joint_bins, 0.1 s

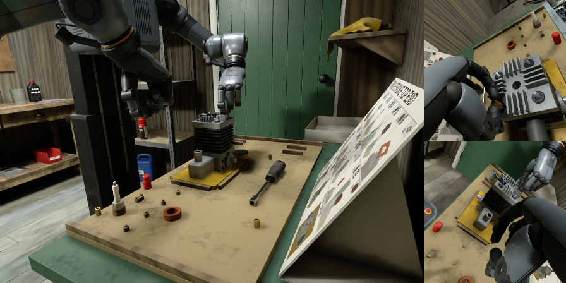R joints 11 62 -12 109 98 -83 -67, 463 -288 216, 0 0 -100, -5 100 0, 0, tips 17 34 107, 25 58 109, 6 44 75, -13 40 67. L joints 34 43 -56 115 53 -57 -2, 481 2 177, 0 1 -100, -36 93 1, 0, tips 17 -37 107, 25 -58 108, 6 -45 64, -14 -42 56. Torso joints 800. Base. Camera 848 -650 301, -53 81 -26, 84 54 -5

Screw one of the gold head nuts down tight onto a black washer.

128 128 128 128 128 128 128 0 128 128 128 128 128 128 128 128 128 128 128 128 140 122 129 111 165 112 72 0 128 128 128 128 128 128 128 128 128 128 128 128 128 128 128 128
